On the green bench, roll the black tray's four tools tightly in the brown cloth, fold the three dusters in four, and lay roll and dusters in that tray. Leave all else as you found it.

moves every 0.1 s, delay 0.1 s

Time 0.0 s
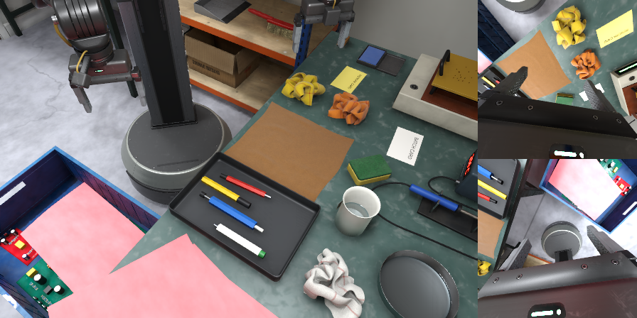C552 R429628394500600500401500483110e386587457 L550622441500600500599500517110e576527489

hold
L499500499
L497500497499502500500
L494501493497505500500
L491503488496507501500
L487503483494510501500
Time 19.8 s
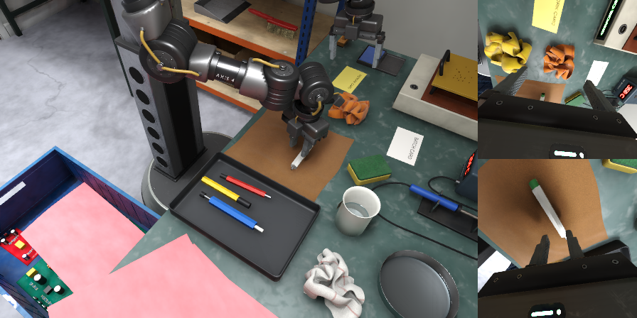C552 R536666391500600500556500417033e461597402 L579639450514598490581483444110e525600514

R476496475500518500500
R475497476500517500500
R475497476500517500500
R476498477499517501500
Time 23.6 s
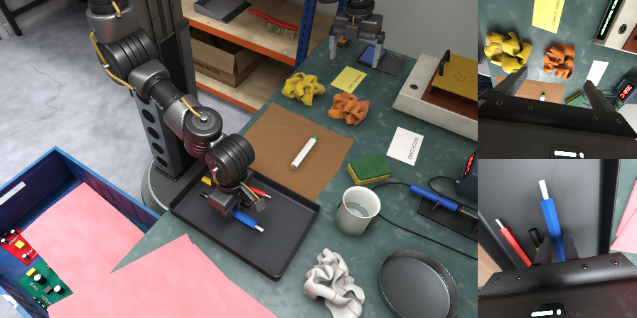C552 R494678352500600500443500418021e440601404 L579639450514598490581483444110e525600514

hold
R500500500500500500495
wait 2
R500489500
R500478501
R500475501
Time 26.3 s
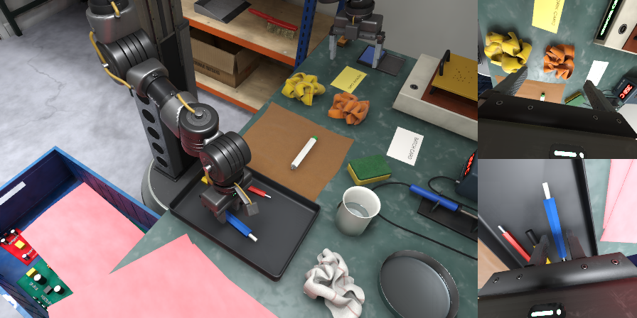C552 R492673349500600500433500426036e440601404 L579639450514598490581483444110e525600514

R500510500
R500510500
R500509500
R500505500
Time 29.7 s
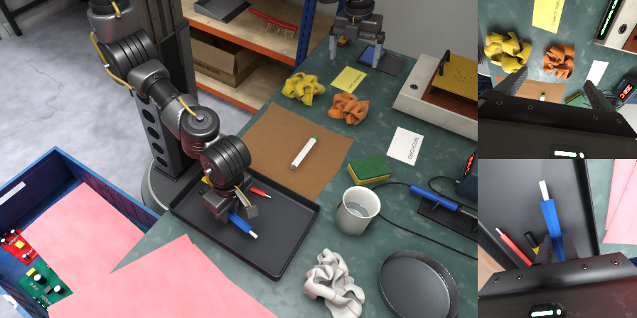C552 R492674349500600500432500426021e441601404 L579639450514598490581483444110e525600514

R501482502500497500500
R502484503500497500500
R503487503500496500500
R503490503500495500500
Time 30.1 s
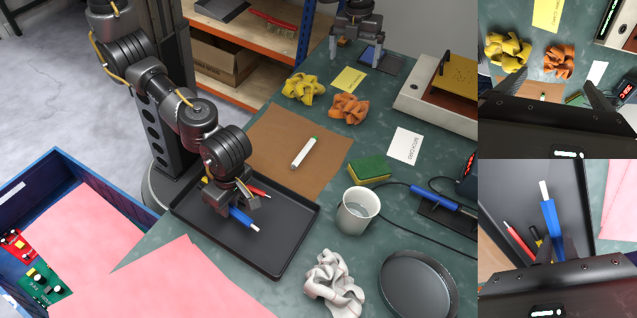C552 R492667349500600500436500424021e439601405 L579639450514598490581483444110e525600514

R505493505500490500500
R507496508500485500500
R510497512500482500500
R513498516500482500500
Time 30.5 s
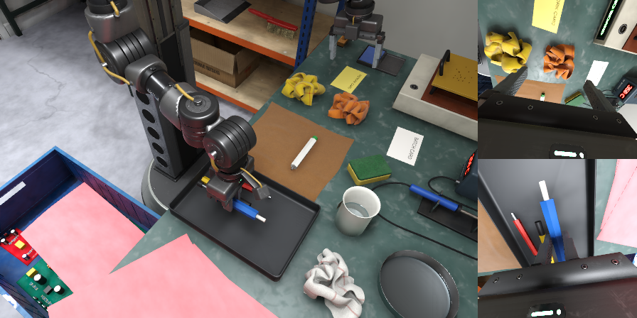C552 R495664352500600500448500415021e439601406 L579639450514598490581483444110e525600514

R516498520500482500500
R517498522500482500500
R519498523501482500500
R520498524501482500500
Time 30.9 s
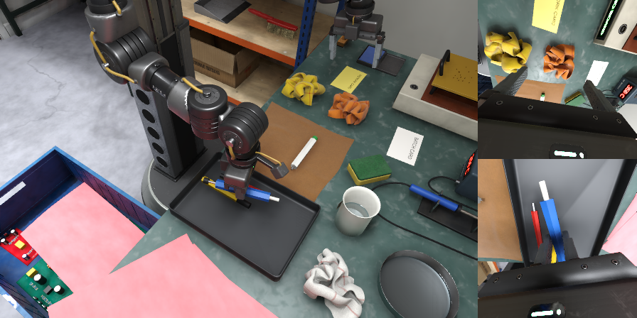C552 R501663360500600499473499404021e439601406 L579639450514598490581483444110e525600514

R521499526500482500500
R520499526500482500500
R519499524501482500500
R519500524501482500500
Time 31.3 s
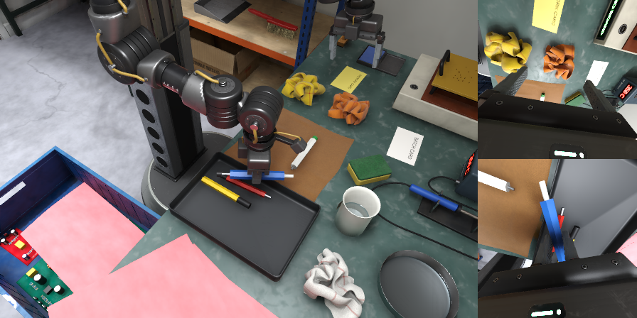C552 R511663371500600500503500400021e443601406 L579639450514598490581483444110e525600514

R520501524500482500500
R520501525500482499500
R521503527500482499500
R522505528500483500500
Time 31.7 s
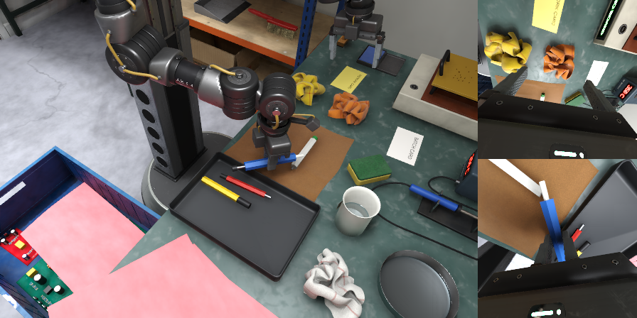C552 R520663382500600500530500404021e447600405 L579639450514598490581483444110e525600514

R522506528501483500500
R523507529501482500500
R522507528500482500500
R521508526500482500500
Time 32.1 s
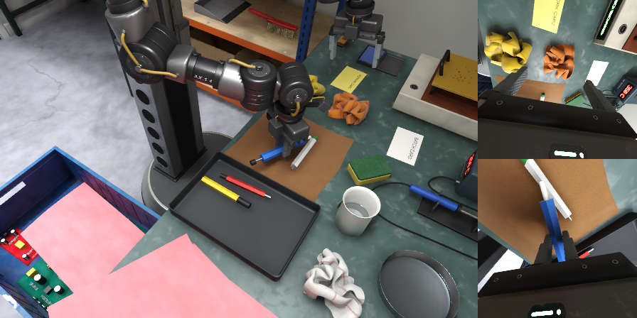C552 R530666394499600500554500416021e456599404 L579639450514598490581483444110e525600514

R518508523501483499500
R514508519501483499500
R510508514500482500500
R507508509500483500500
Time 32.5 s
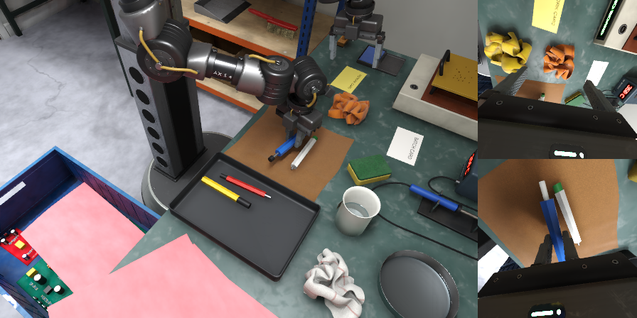C552 R537670403500600500574500433021e463597403 L579639450514598490581483444110e525600514

R503508504500490500500
R501507501
R500507500
R500507500
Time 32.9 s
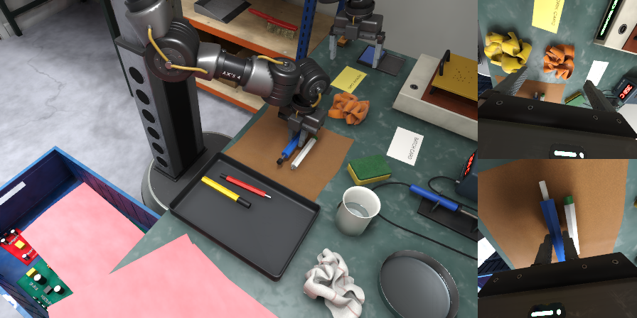C552 R538673405500600500582500442021e465596401 L579639450514598490581483444110e525600514

R500508500
R500508500
R500508500
R500507500
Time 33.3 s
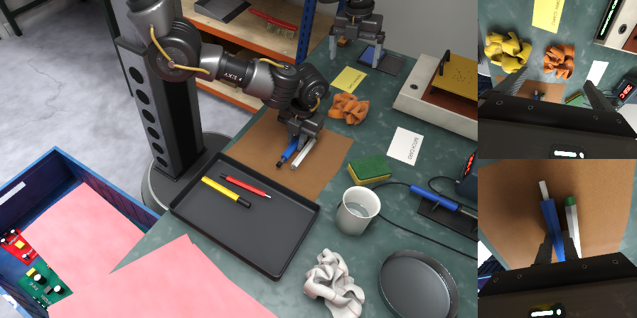C552 R538677405500600500582500442021e467595401 L579639450514598490581483444110e525600514

R499504500
hold
hold
R500500500
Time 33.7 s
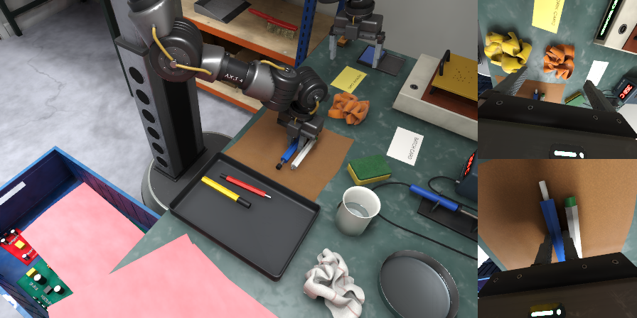C552 R538678405500600500582500442021e467595400 L579639450514598490581483444110e525600514

R500500500500500500510
R500500500500500500505
R499500501
hold
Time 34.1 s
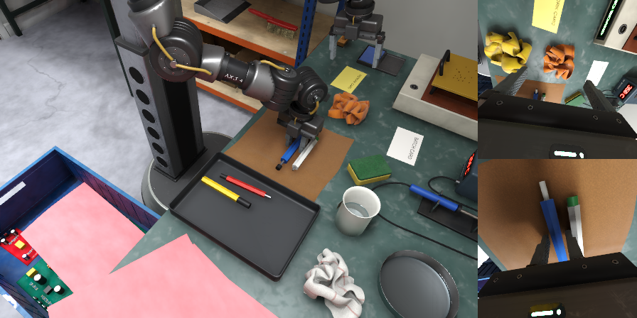C552 R538679405500600500582500442031e467595401 L579639450514598490581483444110e525600514

hold
hold
hold
hold
hold
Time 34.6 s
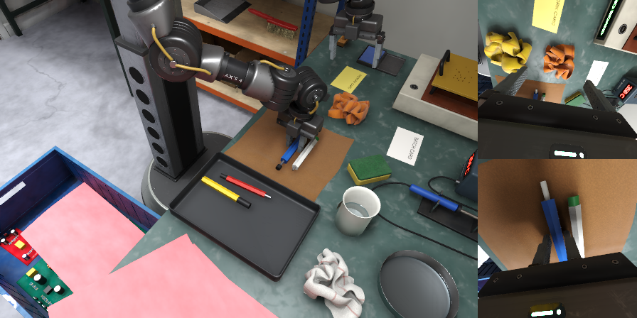C552 R538679405500600500582500442026e467595401 L579639450514598490581483444110e525600514

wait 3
R500494500
R500489500
R500488500
R500490499500500500520
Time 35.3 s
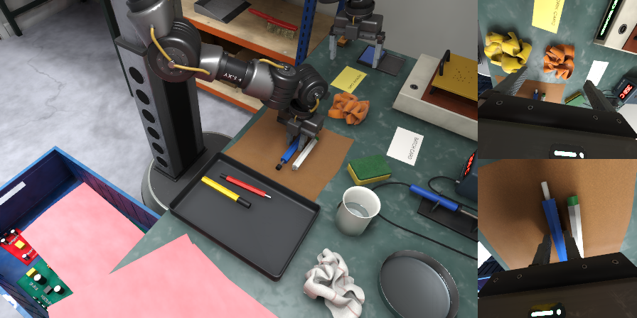C552 R538676405500600500582500442026e466596401 L579639450514598490581483444110e525600514

R502492498
R503493497500500500540
R505495496
R505497495
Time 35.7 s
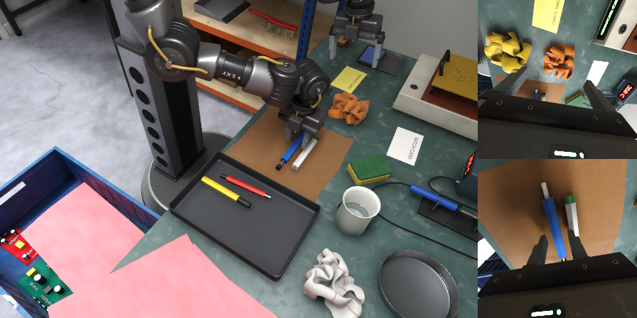C552 R539672404500600500582500442054e466596401 L579639450514598490581483444110e525600514

R505499496
R503502497
R502504497
R501506498
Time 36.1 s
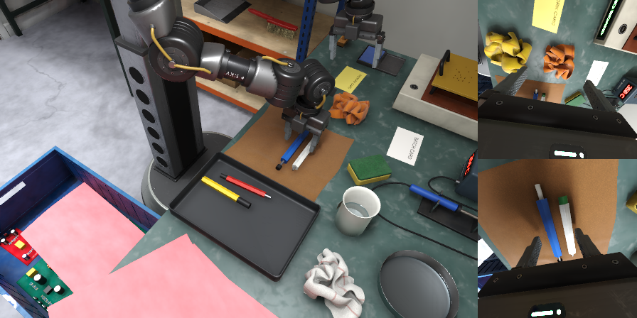C552 R541672403500600500582500442066e468595400 L579639450514598490581483444110e525600514

R501507499
R500508499
R500509500
R500509500
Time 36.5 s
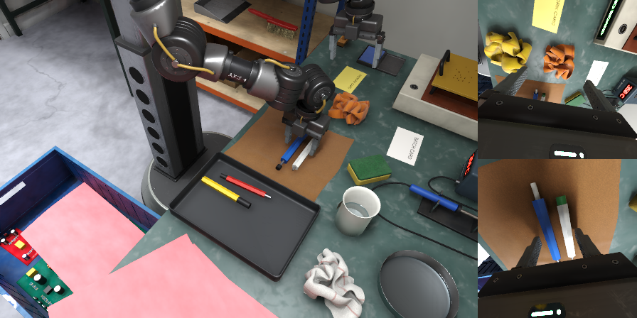C552 R541675402500600500582500442066e469594400 L579639450514598490581483444110e525600514

R500506500
hold
hold
hold
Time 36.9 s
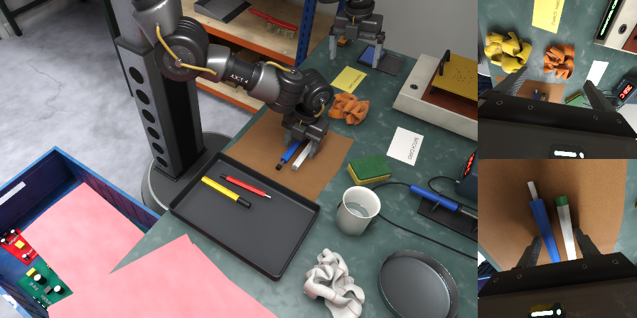C552 R541678402500600500582500442066e470594399 L579639450514598490581483444110e525600514

R500500500500500500494
hold
hold
hold
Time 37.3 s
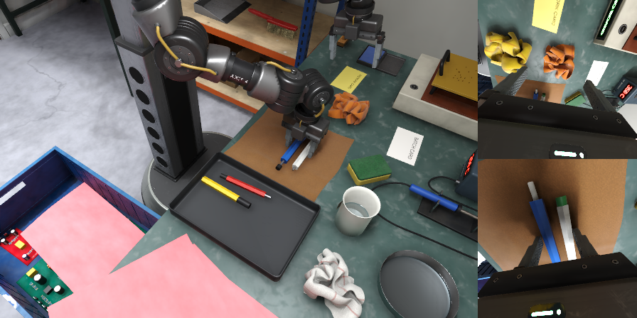C552 R541678402500600500582500442060e470594399 L579639450514598490581483444110e525600514

R500500500500500500494
hold
hold
hold
R500500501500500500493
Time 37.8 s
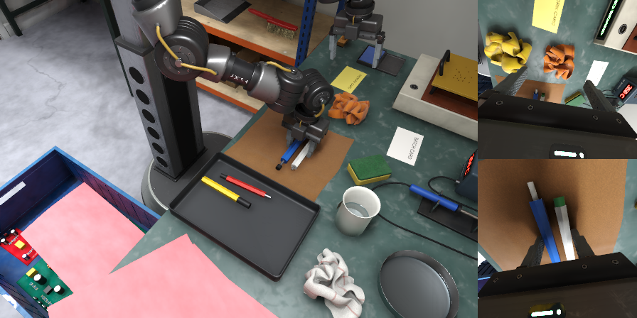C552 R541678402500600500582500442054e470594399 L579639450514598490581483444110e525600514

hold
hold
hold
R499500499500500500494
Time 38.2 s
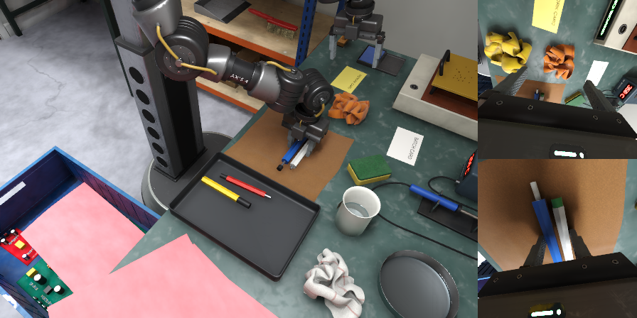C552 R541678402500600500582500442047e470594399 L579639450514598490581483444110e525600514

hold
R500500500
hold
hold
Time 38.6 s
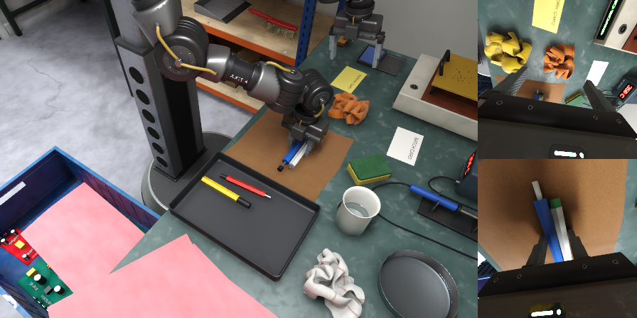C552 R541678402500600500582500442041e470594399 L579639450514598490581483444110e525600514

hold
R500498500500499500509
R500496500
R499492499
R498487499
